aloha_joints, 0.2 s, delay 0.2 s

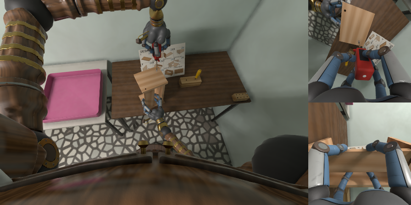R joints -35 -16 -2 80 24 29 24, 546 47 168, 90 43 0, 31 -64 70, 100, tips 0 -62 177, 51 -13 176, -9 57 177, -58 10 177. L joints 25 91 -93 99 85 -85 -18, 683 -1 526, 8 -1 -100, 5 100 -1, 31, tips 0 25 176, 14 -12 172, -22 -25 176, -34 13 179. Torso joints 615. Base. Camera 99 1 1077, 42 1 -91, 2 -100 0
[0.429, 1.581, -1.630, 1.732, 1.488, -1.475, -0.314, 0.16, 0.000, 0.025, 0.176, 0.014, -0.012, 0.172, -0.022, -0.025, 0.176, -0.034, 0.013, 0.179, -0.612, -0.283, -0.036, 1.393, 0.422, 0.501, 0.411, 0.51, 0.000, -0.062, 0.177, 0.051, -0.013, 0.176, -0.009, 0.057, 0.177, -0.058, 0.010, 0.177, 0.615, 0.000, 0.000, 0.000]

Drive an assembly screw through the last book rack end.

[0.424, 1.571, -1.641, 1.724, 1.474, -1.473, -0.323, 0.08, 0.005, -0.002, 0.157, -0.013, 0.001, 0.152, -0.007, 0.014, 0.151, 0.022, 0.003, 0.134, -0.623, -0.283, -0.024, 1.396, 0.405, 0.492, 0.417, 0.43, -0.002, -0.029, 0.166, 0.016, 0.024, 0.159, 0.024, 0.012, 0.155, -0.012, -0.023, 0.155, 0.615, 0.000, 0.000, 0.000]
